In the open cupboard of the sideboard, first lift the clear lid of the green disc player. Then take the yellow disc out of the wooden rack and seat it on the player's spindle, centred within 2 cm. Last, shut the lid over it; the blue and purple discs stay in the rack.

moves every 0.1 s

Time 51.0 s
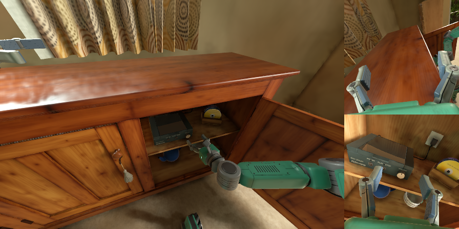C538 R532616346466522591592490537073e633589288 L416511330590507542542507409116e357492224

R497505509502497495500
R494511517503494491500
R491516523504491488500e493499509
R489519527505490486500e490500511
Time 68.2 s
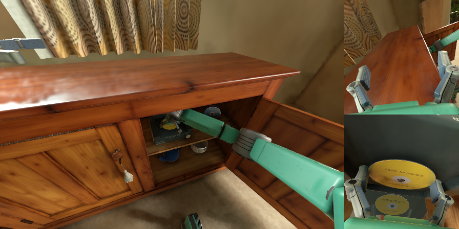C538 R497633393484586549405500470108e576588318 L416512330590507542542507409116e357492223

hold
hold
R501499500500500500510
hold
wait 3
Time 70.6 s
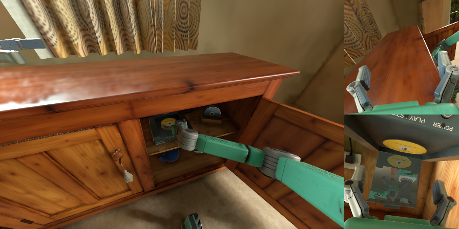C538 R503615376472538588405500469116e599600304 L416512330590507542542507409116e357492224

hold
hold
hold
R500494502502500501474
R499488505504500502500
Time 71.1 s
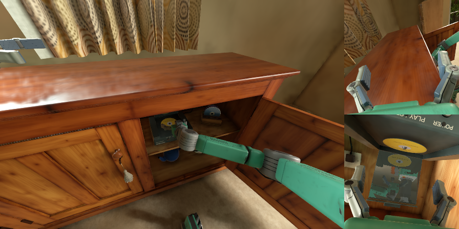C538 R503615376472537588405500469116e599601304 L416512330590507542542507409116e357492224

R498479510508500503500
R496470514512500504500e495499503
R495461518516500505500e492499504
R494456520518500505500e490498505
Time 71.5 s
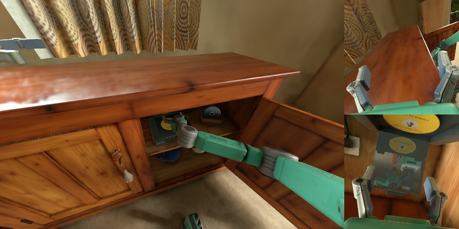C538 R501603382470520593405500469090e597600305 L416512330590507542542507409116e357492224

R494454522519500506500e489497507
R493455523519500506500e487497507
R492461527516500505500e483495510
R491468531512500504500e480492512
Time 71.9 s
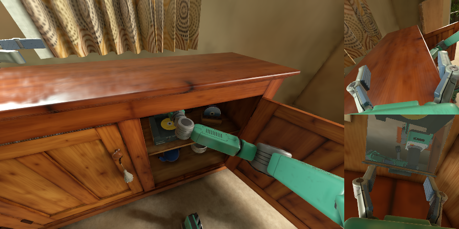C538 R497586393470494595405500469090e592598308 L416511330590507542542507409116e357492224

R490480534507500502500e478490513
R491490531e479491511
R499504508499500500500
R506516483496500499500
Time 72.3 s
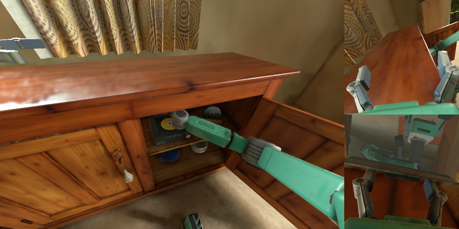C538 R494581403470488595405500469090e585595312 L416512330590507542542507409116e357492223

R513525465491500498500
R514531460487500496500e523510486
R513540461483500495500e521510485
R512548467480500494500e517508488
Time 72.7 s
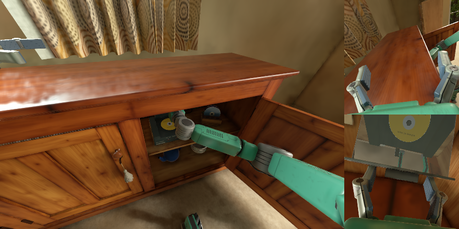C538 R499590388469503595405500469090e594599308 L416511330590507542542508409116e357492225

R510553473479500494500e513506491
R509549475480500494500e509505492
R507548477481500494500e506505492
R506548482483500495500e502505494
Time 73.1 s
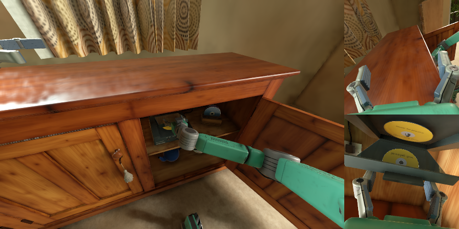C538 R502612377471532590405500470090e599601303 L416512330590507542542508409116e357492224

R504541487487500496500e500505495
R504531491492500497500e500505495
R502519494495500499500e499503497
R502514496497500499500e499503498
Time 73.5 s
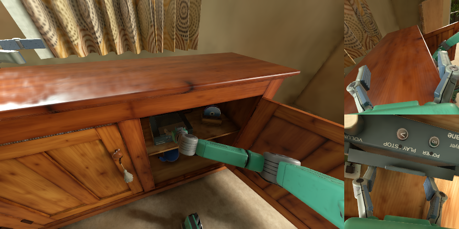C538 R504625374473544586405500470090e599603301 L416512330590507542542507409116e357492224

R501511496497500499500e499502498
R501511496
hold
hold
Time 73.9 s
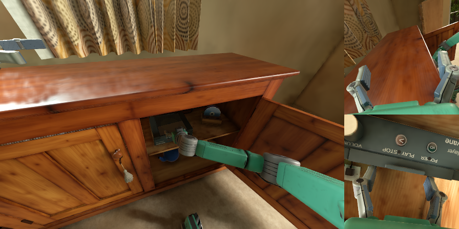C538 R504627373473545585405500470090e599603301 L416512330590507542542508409116e357492224

hold
R501503497498500500526
R502499496
R504491491
R508483485
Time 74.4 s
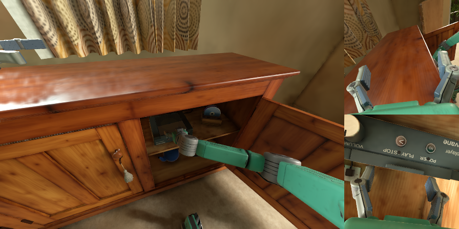C538 R504627372473547584405500469095e600603301 L416512330590507542542507409116e357492224

R516479474e518498493
R522483463e525501486
R523487461e525501485
R519488467e521499488
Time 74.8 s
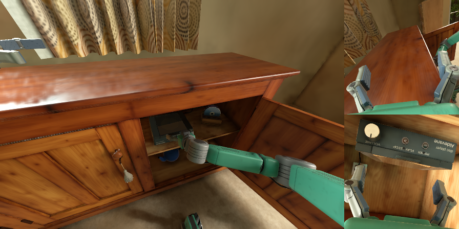C538 R512619358473547584405500469116e609602297 L416511330590507542542508409116e357492224

R514491476e514499491
R509494485
R505497493
hold
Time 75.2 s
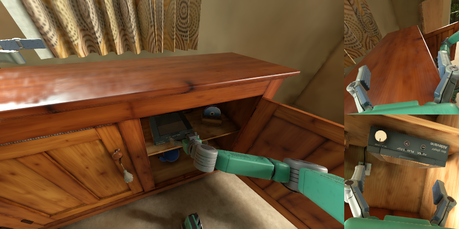C538 R516617351473547584405500470116e614601294 L416512330590507542542508409116e357492224

hold
hold
hold
hold
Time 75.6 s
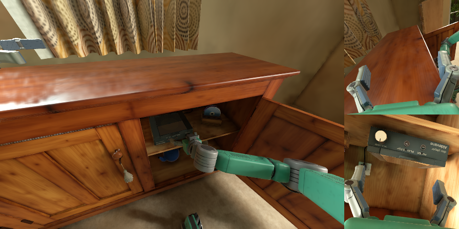C538 R516617351473547584405500470116e614601294 L416512330590507542542507409116e357492224

hold
hold
hold
hold
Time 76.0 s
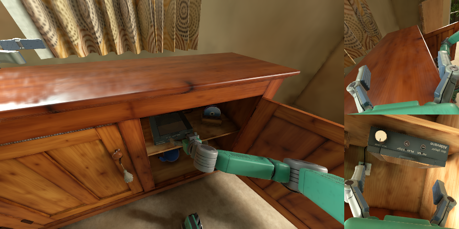C538 R516617351473547584405500470116e614601294 L416512330590507542542507409116e357492224

done
